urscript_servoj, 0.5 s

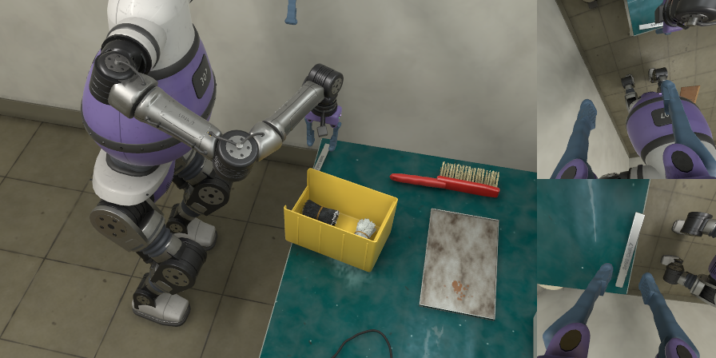R joints 68 15 -76 84 -112 95 -19, 505 -47 80, 0 0 -100, -99 11 0, 43. L joints 118 31 -86 104 -62 101 -103, 395 111 382, 0 0 -100, 0 -100 0, 100. Torso joints 194. Camera 716 -1419 1423, -17 66 -73, 97 24 -1
servoj([1.1947, 0.2670, -1.3275, 1.4646, -1.9510, 1.6655, -0.3290]) # right
rq_move(145) # right
servoj([2.0561, 0.5360, -1.4964, 1.8211, -1.0786, 1.7668, -1.7918]) # left
rq_move(0) # left
set_torso([0.194])

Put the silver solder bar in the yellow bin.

servoj([1.1888, 0.2591, -1.3326, 1.4540, -1.9562, 1.6593, -0.3202]) # right
